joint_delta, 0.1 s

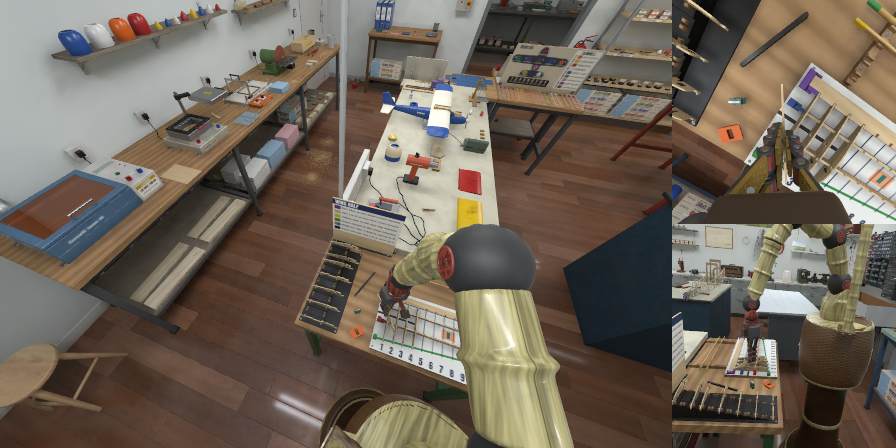R joints -33 19 44 99 4 20 -22, 408 254 100, -4 0 -100, 79 -61 -3, 2. Torso joints 415. Base. Camera 39 240 1040, 51 36 -78, 58 -82 0

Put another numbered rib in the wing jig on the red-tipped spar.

R553495503509489497549498 B500500500
